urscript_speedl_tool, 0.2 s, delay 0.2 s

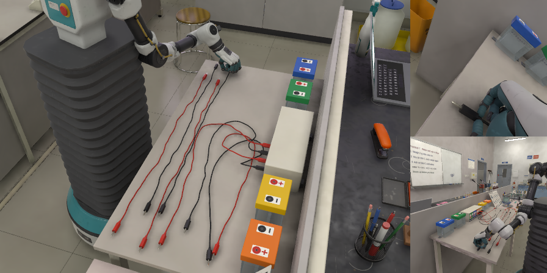R 118 1024 1560, 0 100 0, 95 0 -30, 0, tips 18 35 105, 19 55 106, 6 44 72, -9 40 64, -21 39 58. Base. Camera 1019, 0 67 74, 100 0 0

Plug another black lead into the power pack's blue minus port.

speedl(in_tool([0.000, 0.000, 0.000, 0.00, 0.00, 0.00]), a=5)
rq_move(255)
set_thumb([0.000, 0.000, 0.000])
set_index([-0.003, -0.003, 0.005])
set_middle([0.000, 0.000, -0.005])
set_ring([-0.002, 0.000, -0.007])
set_little([-0.002, -0.002, -0.006])
set_base([0.000, 0.000, 0.00])
